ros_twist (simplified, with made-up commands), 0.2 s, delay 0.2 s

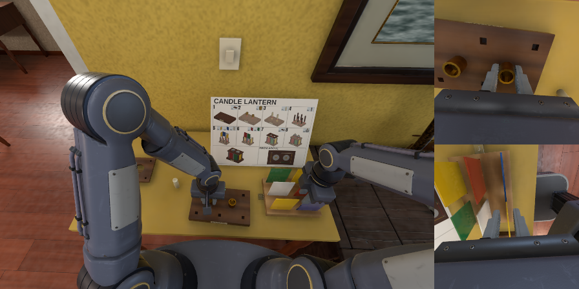R 308 -265 954, 0 0 -100, -100 0 0, 22. L 321 46 845, 0 0 -100, 2 100 0, 27. Base. Camera 47 3 1527, 62 3 -78, 5 -100 0

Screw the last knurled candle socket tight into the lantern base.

right_twist: {linear: {x: 0.000, y: 0.000, z: 0.000}, angular: {x: 0.00, y: 0.00, z: 0.00}}
right_gripper: {position: 0.022}
left_twist: {linear: {x: 0.001, y: -0.002, z: 0.002}, angular: {x: -0.04, y: 0.01, z: -2.27}}
left_gripper: {position: 0.019}
cmd_vel: {linear: {x: 0.000, y: 0.000}, angular: {z: 0.00}}
